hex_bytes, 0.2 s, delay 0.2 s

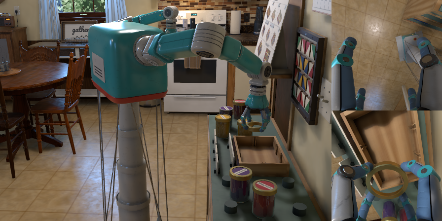R 330 518 1322, 0 100 0, 35 1 -94, 67, tips 0 -40 123, 41 0 123, 0 40 123, -40 0 123. L 25 368 2133, 0 100 0, 83 0 -55, 126, tips 0 73 123, 73 0 123, 0 -73 123, -73 0 123. Base. Camera 687, -1 32 95, 100 2 0

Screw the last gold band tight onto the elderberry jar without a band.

98B5D484681080842F96A800800800800800800800800800800800800800800800800800800000800800800800800800800800800800800800800800800
